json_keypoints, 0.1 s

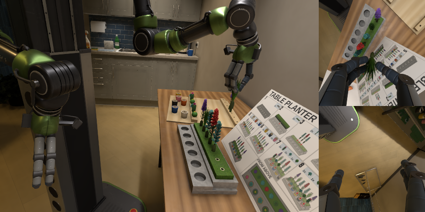R 137 -267 119, 7 -35 -93, 89 -40 22, 126, tips 0 -75 146, 12 74 147, -12 74 147. L 534 195 288, -3 -4 -100, 59 80 -4, 15, tips 0 17 144, 12 -16 146, -12 -15 146. Base. Camera 542 -451 453, -38 83 -40, 89 44 6
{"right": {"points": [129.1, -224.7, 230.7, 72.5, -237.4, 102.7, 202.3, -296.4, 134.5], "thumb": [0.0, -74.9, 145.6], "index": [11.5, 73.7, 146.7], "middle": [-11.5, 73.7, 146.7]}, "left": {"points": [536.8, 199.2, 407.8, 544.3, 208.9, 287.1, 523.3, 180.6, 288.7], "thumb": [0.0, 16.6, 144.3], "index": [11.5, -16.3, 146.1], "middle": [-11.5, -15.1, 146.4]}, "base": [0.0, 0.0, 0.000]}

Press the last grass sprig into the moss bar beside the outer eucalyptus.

{"right": {"points": [129.2, -224.6, 230.7, 72.6, -237.2, 102.8, 202.4, -296.3, 134.5], "index": [11.5, 73.6, 146.8], "middle": [-11.5, 73.6, 146.8]}, "left": {"points": [537.0, 128.7, 418.1, 539.5, 131.4, 297.8, 527.0, 115.3, 298.9], "thumb": [0.0, -3.4, 135.2], "index": [11.5, 0.3, 139.5], "middle": [-11.5, 2.6, 138.6]}, "base": [0.1, -0.1, 0.000]}
